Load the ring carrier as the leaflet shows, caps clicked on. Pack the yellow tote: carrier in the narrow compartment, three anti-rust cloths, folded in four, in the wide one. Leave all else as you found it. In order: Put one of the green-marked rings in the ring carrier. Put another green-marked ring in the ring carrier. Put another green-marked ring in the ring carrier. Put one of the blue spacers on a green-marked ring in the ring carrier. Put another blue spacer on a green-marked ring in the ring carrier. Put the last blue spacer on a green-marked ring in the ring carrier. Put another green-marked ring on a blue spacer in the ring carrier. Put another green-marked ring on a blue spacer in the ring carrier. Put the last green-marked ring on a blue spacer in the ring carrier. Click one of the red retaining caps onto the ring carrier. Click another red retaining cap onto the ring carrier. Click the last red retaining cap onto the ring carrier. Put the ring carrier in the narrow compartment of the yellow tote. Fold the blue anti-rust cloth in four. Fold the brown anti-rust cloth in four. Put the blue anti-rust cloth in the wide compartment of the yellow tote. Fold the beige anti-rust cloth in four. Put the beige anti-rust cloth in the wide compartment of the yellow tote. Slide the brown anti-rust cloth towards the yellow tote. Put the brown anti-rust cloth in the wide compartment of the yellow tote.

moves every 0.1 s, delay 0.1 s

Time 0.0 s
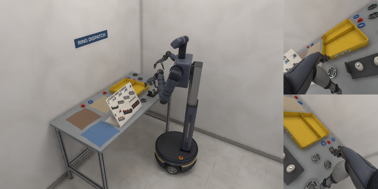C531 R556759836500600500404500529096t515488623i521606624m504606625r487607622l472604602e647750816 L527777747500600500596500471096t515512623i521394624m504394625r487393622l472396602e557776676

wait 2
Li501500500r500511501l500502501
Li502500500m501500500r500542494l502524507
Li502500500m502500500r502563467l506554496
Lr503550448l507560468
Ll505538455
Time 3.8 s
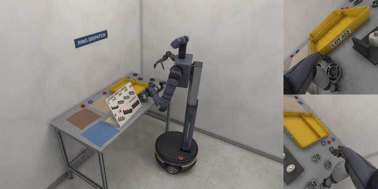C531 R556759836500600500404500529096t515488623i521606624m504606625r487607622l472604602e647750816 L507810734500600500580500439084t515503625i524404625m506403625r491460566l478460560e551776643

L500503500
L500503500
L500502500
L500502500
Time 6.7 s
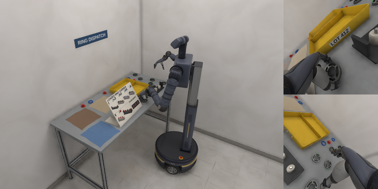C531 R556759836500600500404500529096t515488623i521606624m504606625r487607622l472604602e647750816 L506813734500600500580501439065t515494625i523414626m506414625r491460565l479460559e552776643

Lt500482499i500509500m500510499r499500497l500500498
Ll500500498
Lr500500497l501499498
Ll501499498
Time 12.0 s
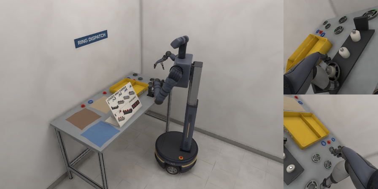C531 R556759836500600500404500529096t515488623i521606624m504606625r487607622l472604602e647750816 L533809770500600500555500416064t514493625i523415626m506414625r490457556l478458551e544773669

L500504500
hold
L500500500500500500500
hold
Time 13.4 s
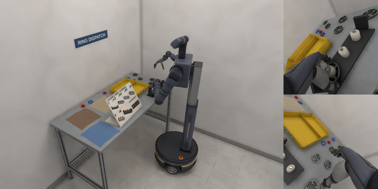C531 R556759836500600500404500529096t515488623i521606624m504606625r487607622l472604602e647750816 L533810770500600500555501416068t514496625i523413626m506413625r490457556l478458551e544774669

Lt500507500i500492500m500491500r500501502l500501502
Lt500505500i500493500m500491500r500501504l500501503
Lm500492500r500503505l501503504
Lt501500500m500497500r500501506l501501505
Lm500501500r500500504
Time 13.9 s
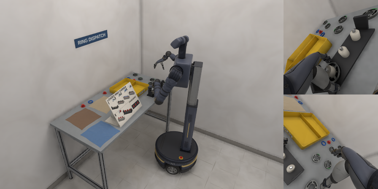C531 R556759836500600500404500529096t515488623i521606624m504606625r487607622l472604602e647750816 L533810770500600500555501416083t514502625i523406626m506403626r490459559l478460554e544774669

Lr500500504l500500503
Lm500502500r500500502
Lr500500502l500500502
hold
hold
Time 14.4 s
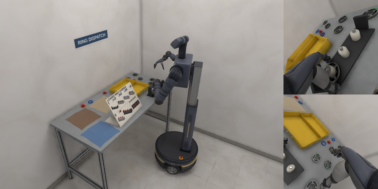C531 R556759836500600500404500529096t515488623i521606624m504606625r487607622l472604602e647750816 L533810770500600500555500416082t515502625i523405626m506404625r490459565l478461559e544774669

L500495500
L500489500
L500478500
L500468499
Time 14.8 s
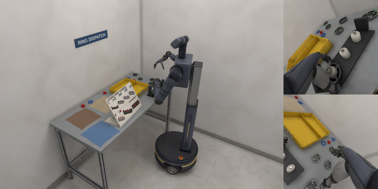C531 R556759836500600500404500529096t515488623i521606624m504606625r487607622l472604602e647750816 L533807770500600500555500416082t515502625i523405626m506404626r490459566l478460559e544773669

L499460497
L496455493
L492458483499496500500
L485468470499490500500e490497489
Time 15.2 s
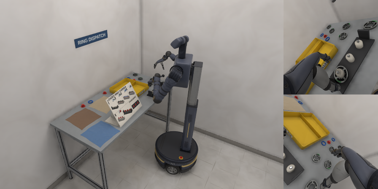C531 R556759836500600500404500529096t515488623i521606624m504606625r487607622l472604602e647750816 L532789767499600501555501417082t515502625i523405626m506404626r490459566l478460559e541771672

L481478460499487499500
L479484456500486500500
L479487454500486500500
L478487454499486500500
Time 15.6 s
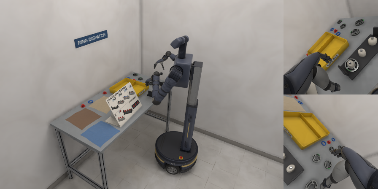C531 R556759835500600500404500529096t515488623i521606624m504606625r487607622l472604602e647750816 L524780751500600501570501429082t515502625i523405626m506404626r490459566l478460559e538771664

L478487455499487500500
L478488456499487500500
L480489458499487500500e496496475
L482489462499488500500e495496477
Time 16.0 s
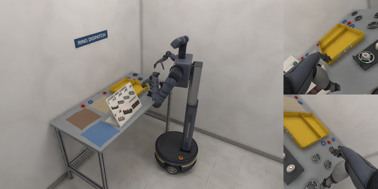C531 R556759836500600500404500529096t515488623i521606624m504606625r487607622l472604602e647750816 L515774732500600500583500443082t515502625i523405626m506404626r490459566l478460559e538771652

L486492471499491500500
L491495480499494500500
L495497489500497500500
hold
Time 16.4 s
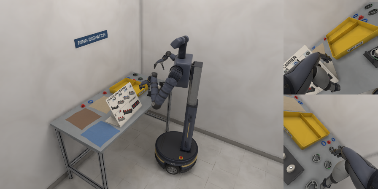C531 R556759835500600500404500529096t515488623i521606624m504606625r487607622l472604602e647750816 L510771720500600500589500454082t515502625i523405626m506404626r490459566l478460559e537770644

hold
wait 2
Ri501500500r500489501l500498501
Ri502500500m501500500r500458494l502476507
Ri502500500m502500500r502437467l506446496
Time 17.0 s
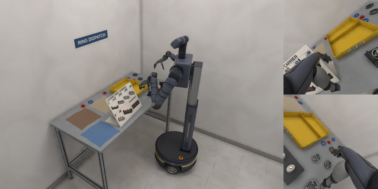C531 R556759836500600500404500529096t515488623i521606624m504606625r487604622l472604603e647750816 L510771720500600500589500454082t515502625i523405626m506404626r490459566l478460559e537770643

Rm502500500r503450448l507440468
Rl505462455
Rl501489465
Rl500500486
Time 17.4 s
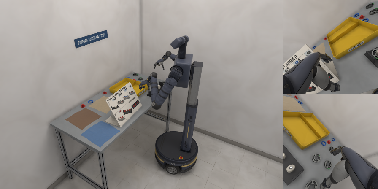C531 R556759836500600500404500529096t515488623i523606624m506606625r490539575l479538576e647750816 L510771720500600500589500454082t515502625i523405626m506404626r490459566l478460559e537770643

Rt500501500i500498501m500499500r500501495l500501494
R502504501t500505501i500492501m500495500
R506509502
R513519503t500508501m500495500
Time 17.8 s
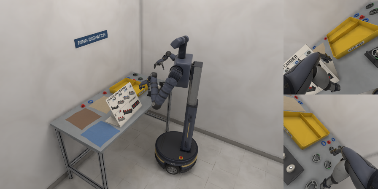C531 R556759836500600500404500529096t515490623i523602625m506605625r490540567l478538560e647750816 L510771720500600500589500454082t515502625i523405626m506404626r490459566l478460559e537770643

R519528505i501498500m500495500
R523536507t500502500i501500500m501500500
R526541508t500508501i500495500m500496500r500500499l500501499
R527544508t500501500i500499500m500497500r500500499l500501500
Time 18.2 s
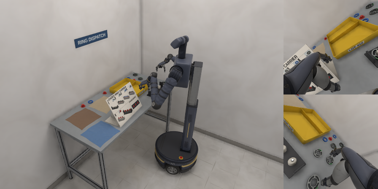C531 R563771838500600500404500529086t515497624i524597625m506599625r490540566l478539560e654755805 L510771720500600500589500454082t515502625i523405626m506404626r490459566l478460559e537770643

R526545507t500499500m500497500r499500500
R520544505i500502500r500500501
R511542503
R504535501
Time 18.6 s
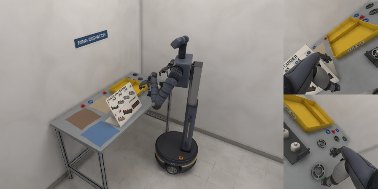C531 R574790841500600500404500529083t515498625i524596625m506596625r490540566l478540560e661757791 L510771720500600500589500454082t515502625i523405626m506404626r490459566l478460559e537770643

R501524500
R500513500
hold
hold
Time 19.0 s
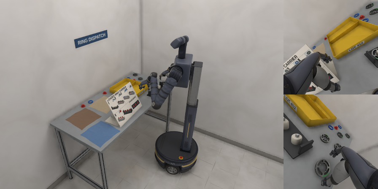C531 R575801841500600500404500529084t515497625i524596625m506596625r490540567l478540560e660759788 L510771720500600500589500454082t515502625i523405626m506404626r490459566l478460559e537770643

hold
hold
R500506500
R500513500
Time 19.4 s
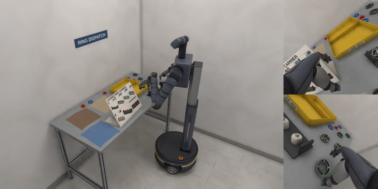C531 R575801841500600500404500529084t515497625i524596625m506596625r490540567l478540560e660759787 L510771720500600500589500454082t515502625i523405626m506404626r490459566l478460559e537770643

R499520500
R499524500
R500521500
R500514500
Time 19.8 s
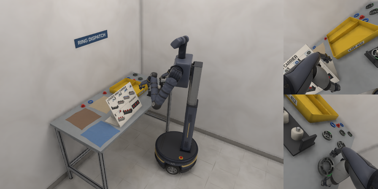C531 R575810841500600500404500529084t515497625i524596625m506596625r490540567l478540560e659761786 L510771720500600500589500454082t515502625i523405626m506404626r490459566l478460559e537770643

R500507500
hold
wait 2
Rt500508500i500492500m500492500
Rt500511500i500488500m500488500
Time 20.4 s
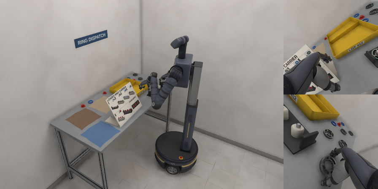C531 R575813842500600500404500529084t515497625i524596625m506596625r490540567l478540560e658762785 L510771720500600500589500454082t515502625i523405626m506404626r490459566l478460559e537770643

Rt500511500i500489500m500488500
Rt500510500i500501500m500494500
Rt500501500i500499500m500499500r500500499
Rt500508500i499495500m500496499r500500498l501500498
Rt501514500i499491500m500492499r500500497
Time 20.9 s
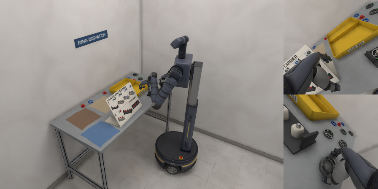C531 R575813842500600500404500529065t515506625i524587626m506586625r490540566l479540559e658762785 L510771720500600500589500454082t515502625i523405626m506404626r490459566l478460559e537770643

Rt501517499m500491499r500500497l501500497
R500500500t501518499i500491500m500491499r500500497
Rr500500497l500500498
Rr500500497l500500498
Rr500500497l500500498
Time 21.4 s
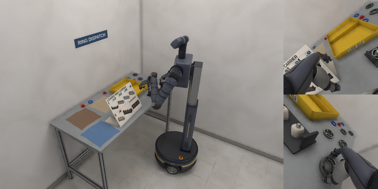C531 R575813842500600500404500529063t515507625i524586626m506585625r490540562l479540556e658762785 L510771720500600500589500454082t515502625i523405626m506404626r490459566l478460559e537770643

hold
R500496500r500501497l500501498
R500490500
R500479500
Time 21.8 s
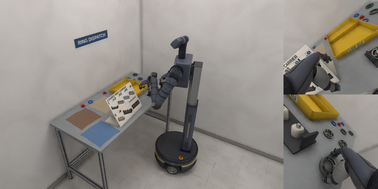C531 R575812842500600500404500529063t515507625i524586626m507585625r490540559l479540554e658761785 L510771720500600500589500454082t515502625i523405626m506404626r490459566l478460559e537770643

R500467500r499501499l500501498e503495506
R499457499
R497452496
R492459485500498499500r500501499
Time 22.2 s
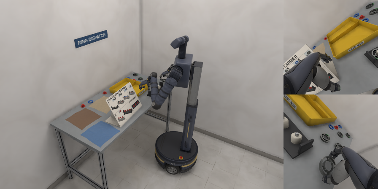C531 R575800841500600500404500529063t515507625i524586626m507585625r490541557l478541552e660759788 L510771720500600500589500454082t515502625i523405626m506404626r490459566l478460559e537770643

R484476470499494499500
R478491459499491500500
R476497454500490500500
R476499453500490500500
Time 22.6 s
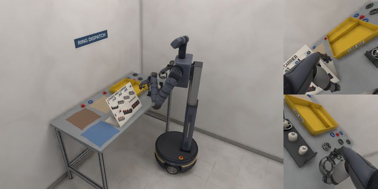C531 R569788830501600500402501522063t515507625i524586626m507585625r490542556l478542551e660758791 L510771720500600500589500454082t515502625i523405626m506404626r490459566l478460559e537770643

R476499453499490500500e488510498
R479504459499491501500
R483513469500493501500
R490518481500496500500
